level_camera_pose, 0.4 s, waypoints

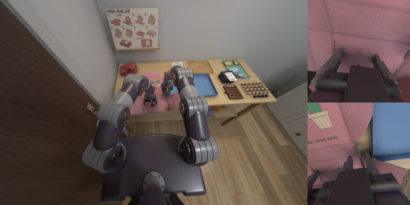R 111 769 567, -1 100 0, 99 1 11, 40. L -30 806 484, 0 100 6, 100 0 6, 93. Base. Camera 1622, 0 85 52, 100 0 0
R528692392499600500599501511040 L492702371500600506600500506093 B500500500

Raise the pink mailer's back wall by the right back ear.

R527692392499600501599501511037 L493703371500600507600500506094
